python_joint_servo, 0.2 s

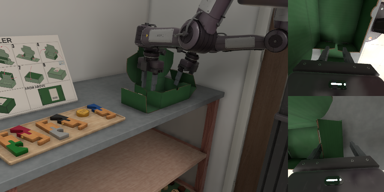R joints -5 3 -3 88 -26 -69 30, 457 -169 58, 21 12 -97, -1 -99 -13, 92. L joints 16 4 -18 73 -63 -80 -12, 461 95 83, 2 0 -100, -100 1 -2, 44. Torso joints 925. Base. Camera -249 976 422, 60 -73 -32, -75 -66 8
right.servo_j([-0.079, 0.051, -0.044, 1.533, -0.448, -1.199, 0.516])
right.gripper.move(0.092)
left.servo_j([0.271, 0.077, -0.314, 1.274, -1.094, -1.405, -0.209])
left.gripper.move(0.044)
torso.move(0.925)
base.move(0.000, 0.000, 0.000)

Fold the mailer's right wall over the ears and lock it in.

right.servo_j([-0.076, 0.050, -0.048, 1.530, -0.445, -1.200, 0.517])
left.servo_j([0.271, 0.091, -0.335, 1.252, -1.073, -1.377, -0.215])
left.gripper.move(0.046)
torso.move(0.924)
